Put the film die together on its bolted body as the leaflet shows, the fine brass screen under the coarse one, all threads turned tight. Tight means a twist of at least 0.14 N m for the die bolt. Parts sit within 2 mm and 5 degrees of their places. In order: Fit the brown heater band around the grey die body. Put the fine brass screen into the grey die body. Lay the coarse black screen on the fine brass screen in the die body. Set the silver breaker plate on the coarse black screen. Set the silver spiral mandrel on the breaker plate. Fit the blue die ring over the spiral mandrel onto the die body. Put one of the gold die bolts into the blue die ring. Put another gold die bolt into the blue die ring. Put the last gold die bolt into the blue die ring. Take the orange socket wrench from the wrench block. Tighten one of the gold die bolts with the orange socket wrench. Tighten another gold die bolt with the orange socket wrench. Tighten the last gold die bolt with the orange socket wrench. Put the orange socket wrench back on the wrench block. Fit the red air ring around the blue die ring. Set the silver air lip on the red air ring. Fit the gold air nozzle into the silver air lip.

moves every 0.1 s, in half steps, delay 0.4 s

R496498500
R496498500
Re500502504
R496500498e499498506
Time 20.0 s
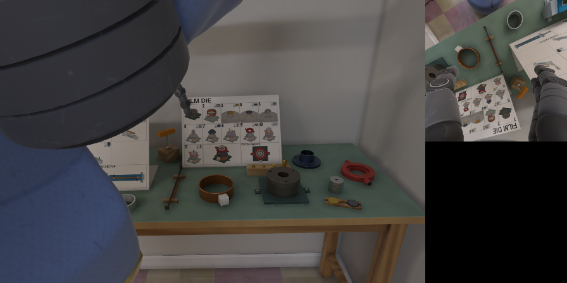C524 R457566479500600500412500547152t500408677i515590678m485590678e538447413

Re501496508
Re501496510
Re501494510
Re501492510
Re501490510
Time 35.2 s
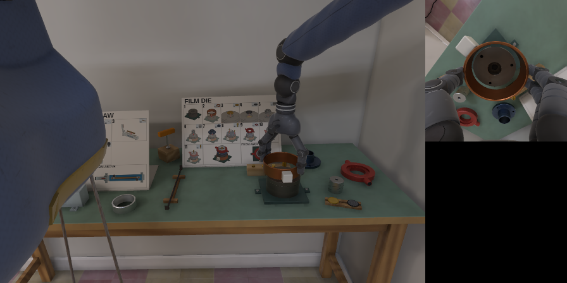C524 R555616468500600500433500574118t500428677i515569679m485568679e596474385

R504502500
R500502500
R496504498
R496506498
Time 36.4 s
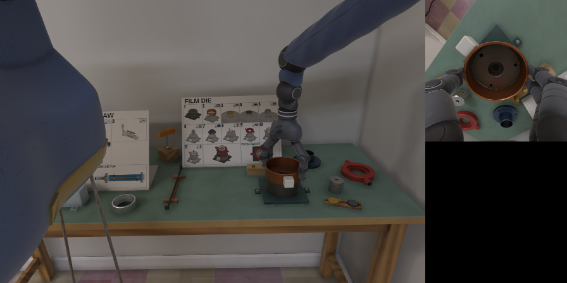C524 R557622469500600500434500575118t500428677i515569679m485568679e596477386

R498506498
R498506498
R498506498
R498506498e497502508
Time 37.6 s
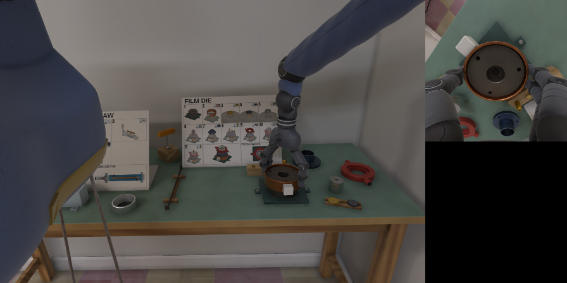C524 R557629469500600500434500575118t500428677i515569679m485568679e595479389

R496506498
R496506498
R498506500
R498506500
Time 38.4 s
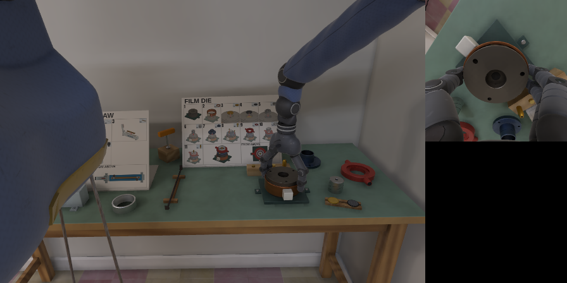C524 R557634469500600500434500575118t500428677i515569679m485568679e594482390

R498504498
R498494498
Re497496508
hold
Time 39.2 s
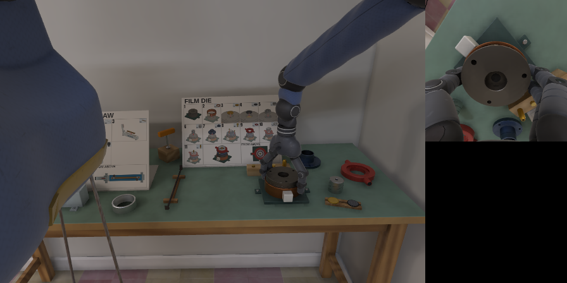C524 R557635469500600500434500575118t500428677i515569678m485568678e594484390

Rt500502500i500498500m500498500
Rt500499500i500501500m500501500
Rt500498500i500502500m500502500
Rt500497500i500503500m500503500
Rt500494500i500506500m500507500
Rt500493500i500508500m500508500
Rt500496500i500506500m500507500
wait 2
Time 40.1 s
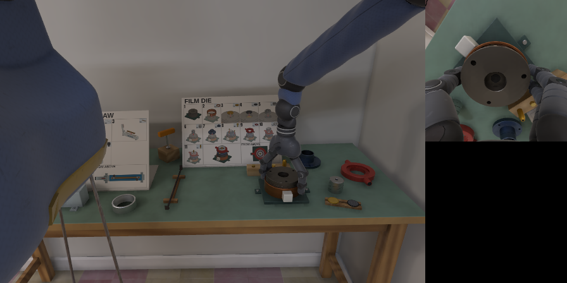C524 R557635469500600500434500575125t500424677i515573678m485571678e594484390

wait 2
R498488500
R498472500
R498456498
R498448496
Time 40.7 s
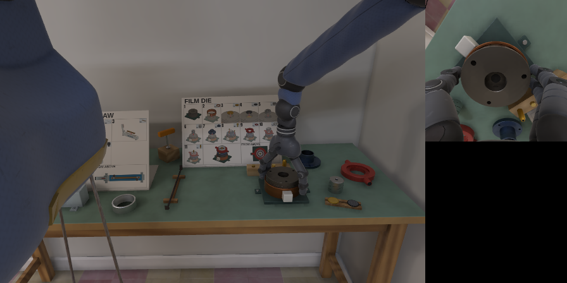C524 R557635469500600500434500575138t500419677i515579678m485580678e594484390

R496448498
R496458500
R498472500
R498486498
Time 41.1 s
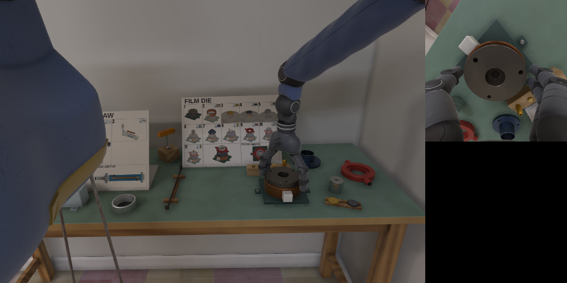C524 R557629469500600500434500575138t500419677i515579678m485580678e595481387

hold
hold
R509486493500494500500t500509500i500494500m500494500
R521478486500490500500t500514500i500489500m500489500
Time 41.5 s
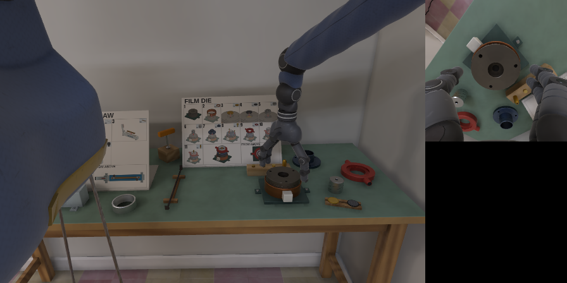C524 R557622469500600500434500575138t500419677i515579678m485580678e596479385

R532480481500488500500i500489500m500489500e508490475
R536486477500488500500t500507500i500489500m500489500e508488473
R536490477500488500500t500503500i500489500m500489500
R534492479500488500500t500503500i500489500m500489500
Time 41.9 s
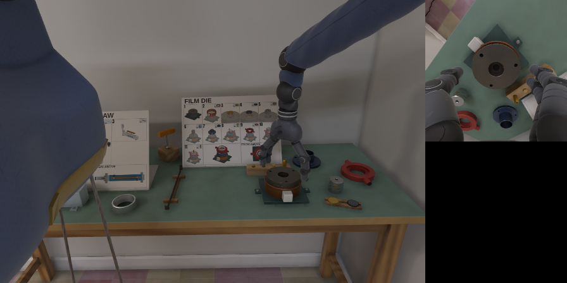C524 R558620468500600500431500573130t500423677i515576678m485576678e597478382

R536494479500488500500t500505500i500489500m500489500
R536494479500488500500t500508500i500489500m500489500
R536496477500488500500t500509500i500488499m500488499
R538496477500488498500t500509500i500488494m500488494
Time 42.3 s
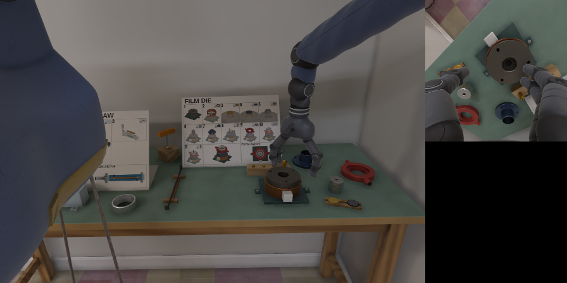C524 R566618464500600500425500566106t500433677i515562678m485562678e599476375

R538498479500488498500t500508500i500488488m500488488
R536498479500488500500t500508500i500487484m500487484
R534502479500488500500t500511494i500489488m500489488
R536506477500488498500t500512489i500490493m500490493
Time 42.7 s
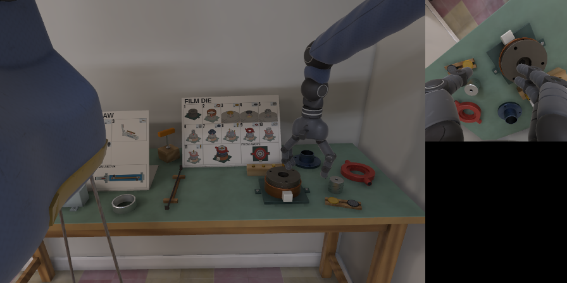C524 R575617460500600500419500559084t500442677i515549678m485549678e601476368

R534510479500488498500t500512485i500498498m500498498
R532514481500488500500t500511487i500496499m500496499
R528522482500488500500t500509492
R524528482500488500500t500507497
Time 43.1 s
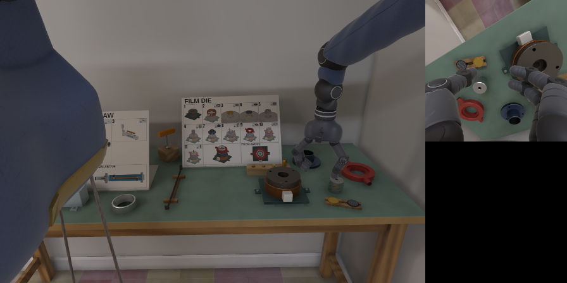C524 R584618455500600500414500551056t500454674i515532661m485532661e602477362

R519530486500488500500t500497504i500497499m500497499
R515534489500488498500t500494503i500499500m500499500
R509538493500488498500t500502499
R504538496502488500500t500506497
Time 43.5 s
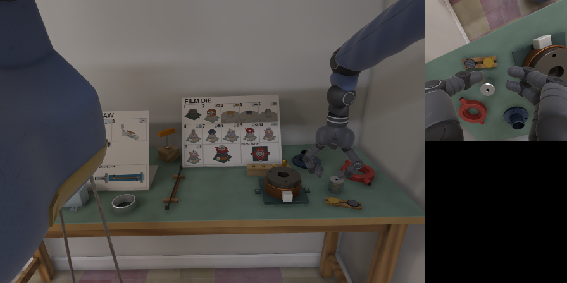C524 R591623452500600500410500543038t500468659i515528660m485528660e602478360

R500536496500492500500i500501500m500501500
R498528498500496498500
R498514498
R498502498502498500500
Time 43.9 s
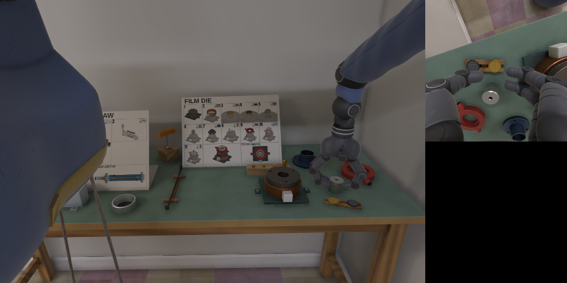C524 R594632450500600500406500534037t500467660i515527660m485527660e601481363

hold
hold
hold
R498500500
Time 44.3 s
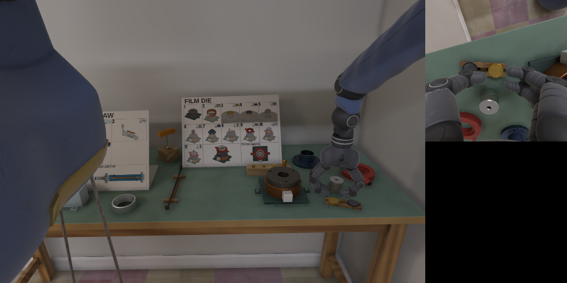C524 R595637450500600500405500531034t500471659i515528660m485528660e601482364

R500506500
R500508498
R500508498500502500500
R500506500
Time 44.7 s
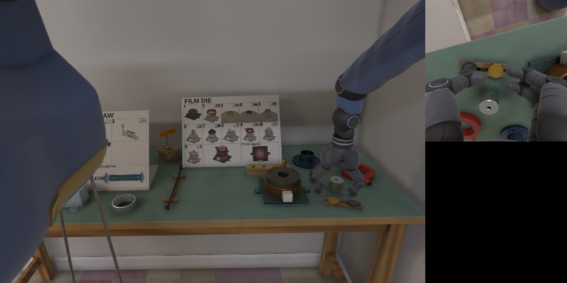C524 R595637450500600500405500530034t500471659i515528660m485528660e601482365

R498506500
R498508500
R498508498
R498506498
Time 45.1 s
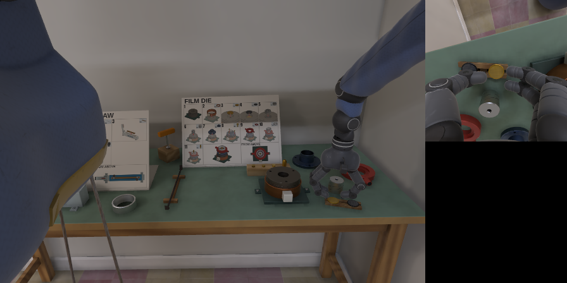C524 R595640450500600500405500531034t500471659i515528660m485528660e601483366

R498506498
R496508498
R496508498
R498508498
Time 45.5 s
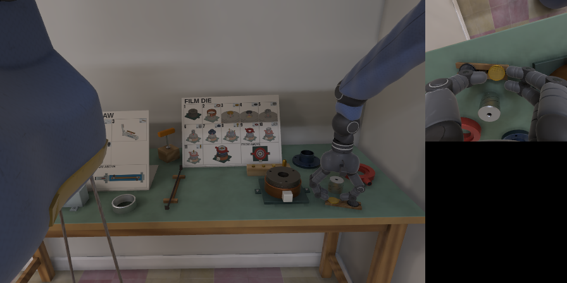C524 R595642450500600500405500531034t500471659i515528660m485528660e600484367

R498496498
hold
Rm500500501
hold
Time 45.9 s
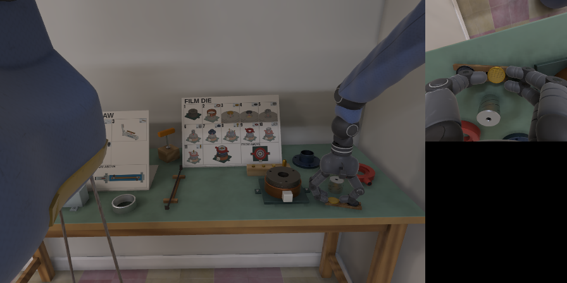C524 R595644450500600500405500531033t500471658i515527659m485527659e600485368

hold
hold
Rt500505500i500495500m500495500
hold
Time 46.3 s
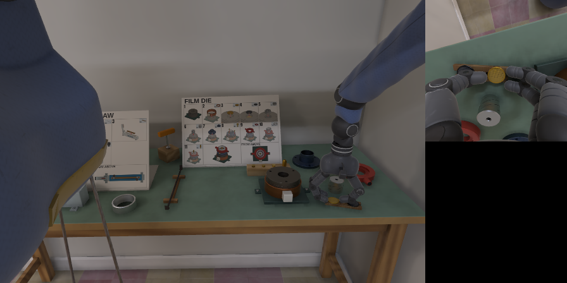C524 R595644450500600500405500531033t500471659i515527660m485527660e600485368

Rm500495500
Rt500503500i500495500m500495500
Rt500499499i500499500m500499500
Rt500500498i500499499m500499499
R498498498t500501498i500499499
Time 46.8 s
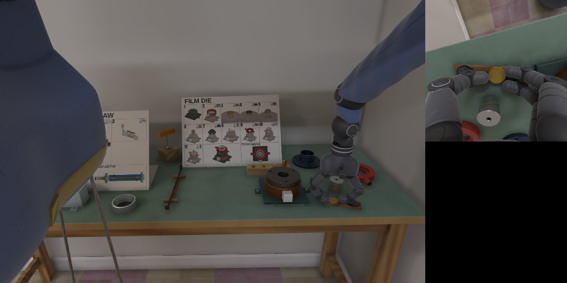C524 R595644450500600500405500531025t500476659i515523660m485523660e600485368

Rt500503499i500498499m500498499
R498498498m500498500
hold
hold
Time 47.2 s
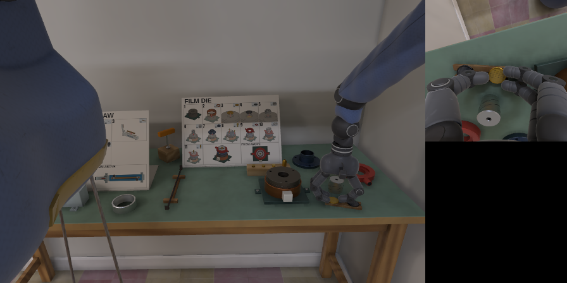C524 R595644450500600500405500531024t500475658i515522659m485521659e600485368

hold
hold
hold
R496472500
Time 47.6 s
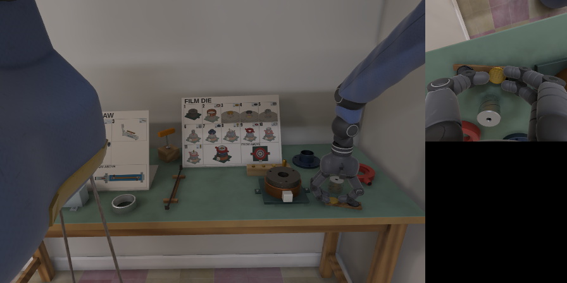C524 R595644450500600500405500531023t500476658i515522659m485521659e600485368

R492448501
R471430512
R448426526
R424438538
R410458546e492488549
R403474548
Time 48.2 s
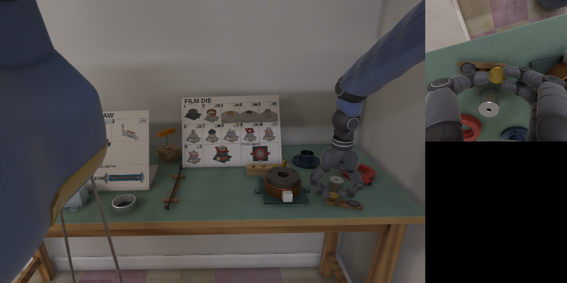C524 R593635451500600501405500531023t500476658i515522659m485521660e601482364

R403482548
R412492541
R427498536500500500500
R448506522
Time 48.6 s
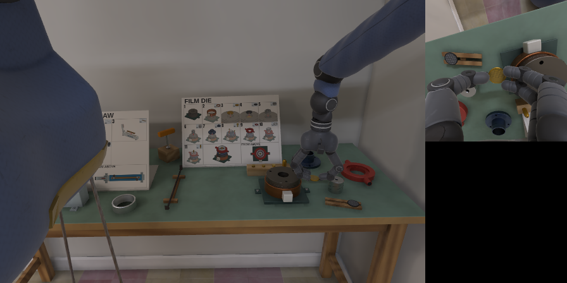C524 R575626460500600501405500531023t500476658i515522659m485521660e600480372

R469512511
R486508505
hold
hold
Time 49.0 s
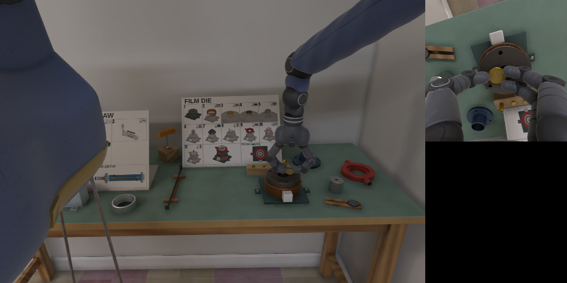C524 R559626468501600500405501531023t500476658i515522659m485521660e596482384

hold
hold
R496498500
R496502500
R496504498
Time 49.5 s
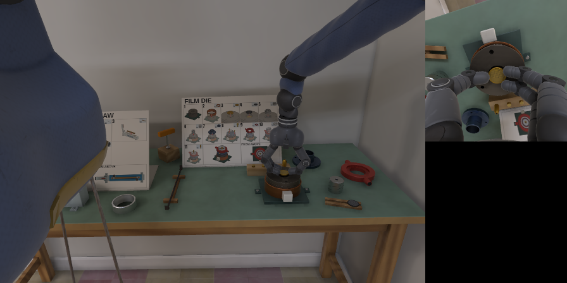C524 R557627469500600500405500531023t500476658i515522659m485521660e596483385

R498504498e497502506
R498504498e497498508
R498496498e500502500
Re500510498
hold
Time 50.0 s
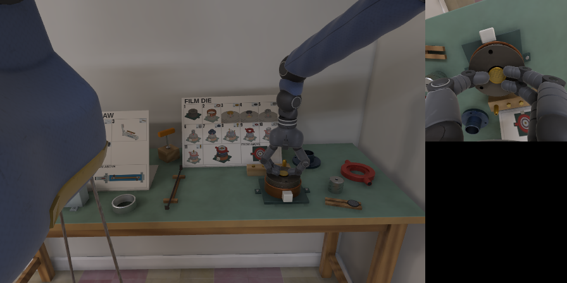C524 R557628469500600500405500531023t500476658i515522659m485521660e595483386

hold
hold
hold
Rt500502499i500499500
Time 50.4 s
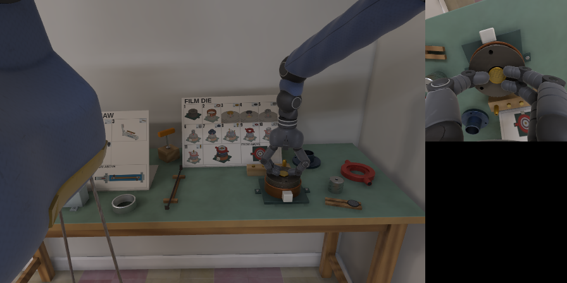C524 R557628469500600500405500531023t500476658i515522659m485521660e595483386

Rt500501500m500499500
Rt500499500i500501500m500501500
Rt500497500i500503500m500503500
Rt500496500i500504500m500504500
Rt500495500i500505500m500506500
Rt500495500i500505500m500506500
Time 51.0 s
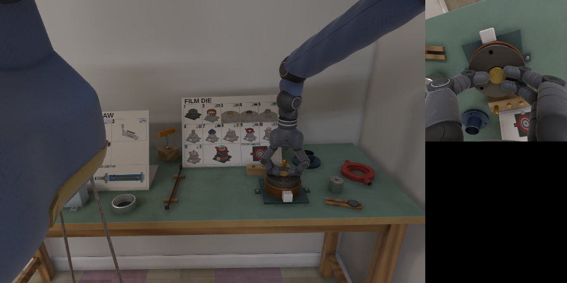C524 R557628469500600500405500531023t500476658i515522660m485521660e595483386

Ri500504500
Rm500504500
hold
Rm500502501
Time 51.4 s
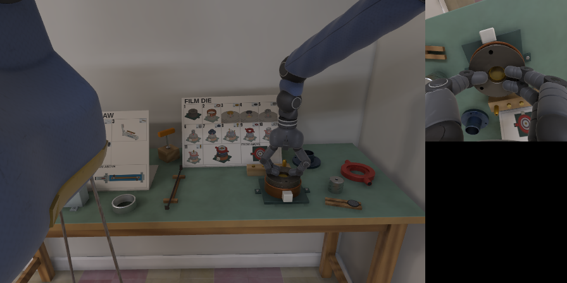C524 R557628469500600500405500531032t500471658i515526660m485526660e595483386

hold
R496494498
R496480498
R498468500
R498466498
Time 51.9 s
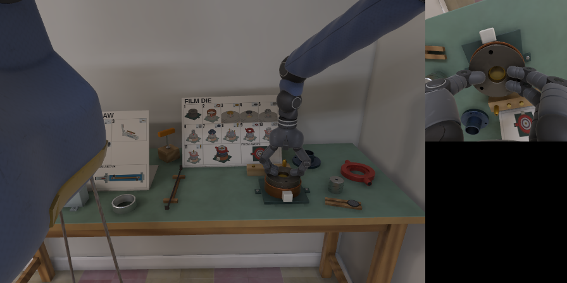C524 R557628469500600500405500531039t500468658i515529660m485530660e595483386

R498472498m500499500
hold
hold
R496496498
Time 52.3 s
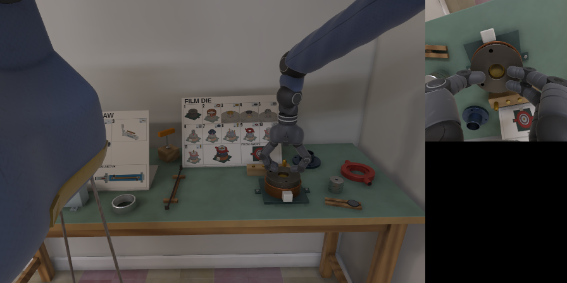C524 R557624469500600501405500531039t500468658i515529660m485531660e596482384

hold
R502496496t500501500
R521500488t500503499i500499500m500498499
R542504478t500501500i500500501m500500499
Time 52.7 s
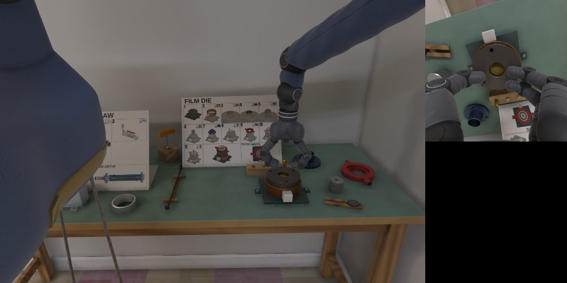C524 R557622469500600500405500531039t500468658i515529660m485530660e596481383

R565506466t500502500i500499500m500498499
R582506459t500502500i500498500m500498500e512500453
R588508456i500498499e512496449
R590508456t500499500i500499500m500501500e510502453
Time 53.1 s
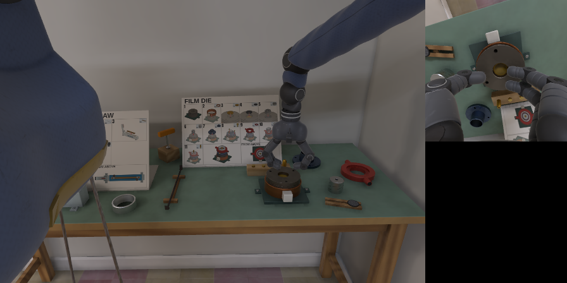C524 R562622466500600500405500531036t500470658i515529660m485529660e598481380

R590510456t500501500i500499500m500499500e510504451
R592510454t500500501i500500501m500500501e508502459
R590514456
R586518457
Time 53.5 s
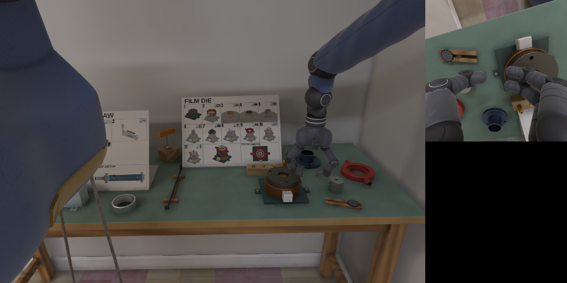C524 R581625458500600500405500531033t500471658i515527660m485527660e601480368

R571530464
R552532474
R527532484
R506526495
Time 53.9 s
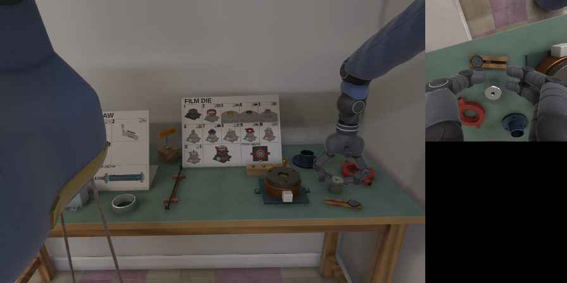C524 R602629449500600500405500531034t500471659i515528660m485528660e602481358

R496512498
R496502498
hold
hold
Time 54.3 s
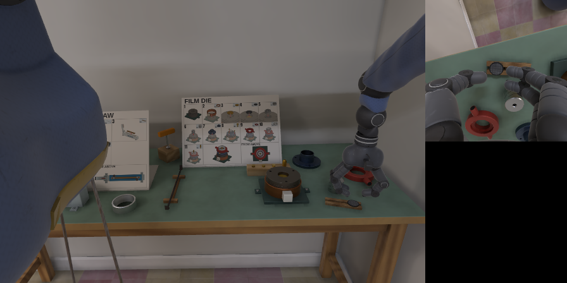C524 R610636445500600500405500531034t500471659i515528660m485528660e602483358

hold
R498502500
R498506500500498500500
R498506498
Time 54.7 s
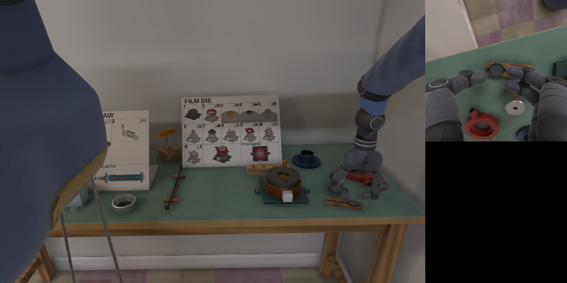C524 R609637445500600500405500531034t500471659i515528660m485528660e602484358

R498506498500498500500
R498508498
R498508498500498500500
R498508498
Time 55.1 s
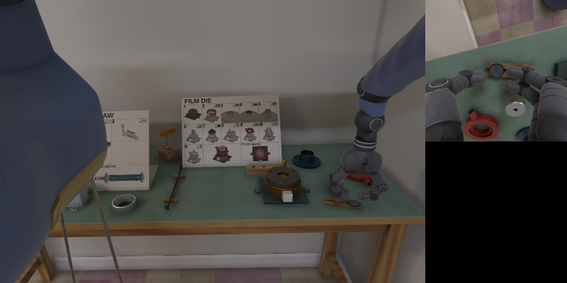C524 R610639445500600500405500531034t500471659i515528660m485528660e602484359

R498508500
R498506500e497502516
R498506498e497500516
R498506498
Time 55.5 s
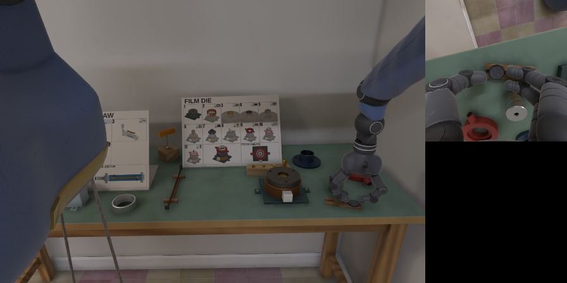C524 R610641445500600500404500529034t500471659i515528660m485528660e602485361

R498508498
R498508498
R498496498
Rt500499500
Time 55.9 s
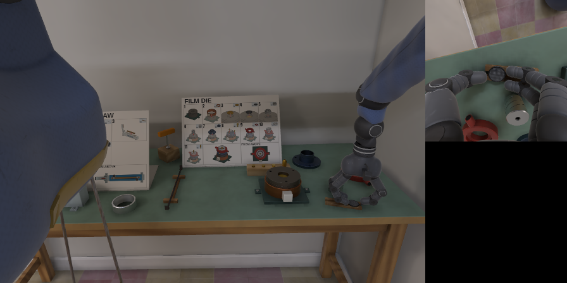C524 R610644445500600500404500529034t500471659i515528660m485528660e601485363

hold
hold
hold
hold
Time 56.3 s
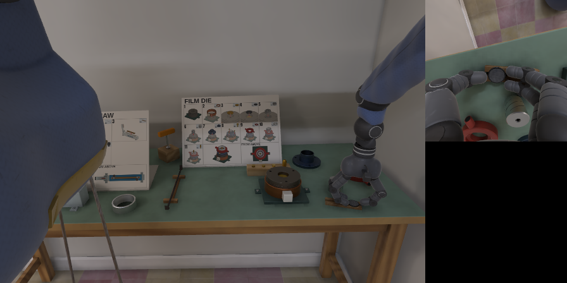C524 R610644445500600500404500529033t500471659i515527660m485527660e601485363

Rt500506500i500495500m500495500
hold
Ri500495500m500495500
Rt500503500i500495500m500495500
Rt500502500i500495500m500495500
Rt500498500i500499500m500499500
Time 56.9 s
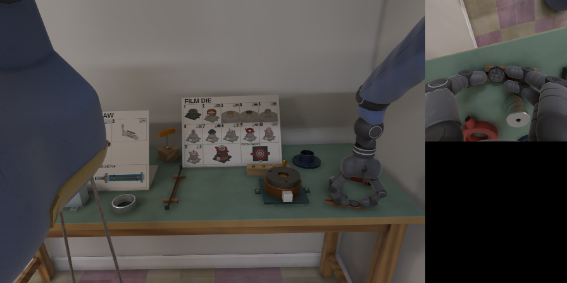C524 R610644445500600500404500529029t500473659i515525660m485525660e601485363

Rt500500498i500499499m500499499
Rt500502498
R498498500t500504499i500497499m500497499
hold
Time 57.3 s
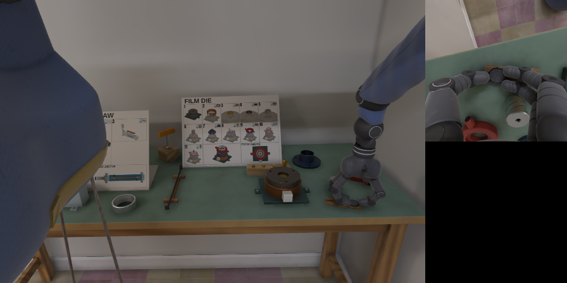C524 R610644445500600500404500529023t500476659i515521661m485521661e601485363

hold
hold
Rt500503498
hold
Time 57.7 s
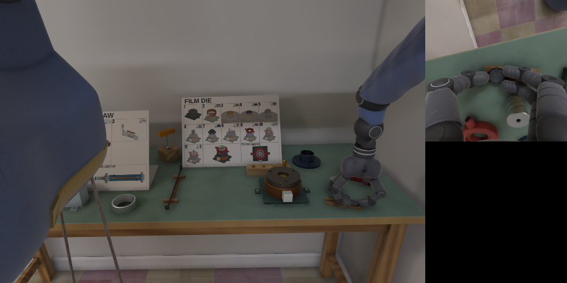C524 R610644445500600500404500529023t500475659i515521660m485521660e601485363

hold
R496476498
R494452499
R481430506
R463424513
R442438525
R421460535e497494536
